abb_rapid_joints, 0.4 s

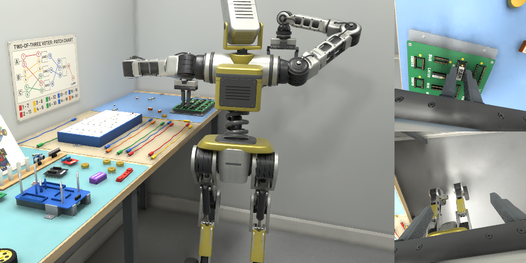R joints 133 49 -97 120 -53 99 -108, 309 -171 266, 0 -1 -100, 0 -100 1, 110. L joints 69 70 -72 123 -97 93 42, 359 285 45, 0 0 -100, 17 99 0, 15. Torso joints 327. Base. Camera -1616 -80 536, 94 14 -30, 16 -99 2
T_ROB_R: MoveAbsJ [133.1,48.8,-97.0,119.6,-52.9,98.7,-108.2], vmax, fine, tool0;
T_ROB_R: g_MoveTo 110.0;
T_ROB_L: MoveAbsJ [69.1,70.3,-71.5,122.8,-96.8,92.6,41.6], vmax, fine, tool0;
T_ROB_L: g_MoveTo 14.8;
Set_torso [327.5];
Set_base [0.0,0.0,0.0];

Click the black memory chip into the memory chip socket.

T_ROB_R: MoveAbsJ [133.0,48.7,-97.0,119.5,-53.0,98.7,-108.3], vmax, fine, tool0;
T_ROB_L: MoveAbsJ [68.2,70.1,-72.0,122.4,-97.7,91.6,41.5], vmax, fine, tool0;
T_ROB_L: g_MoveTo 0.0;
Set_base [-0.1,0.0,0.0];
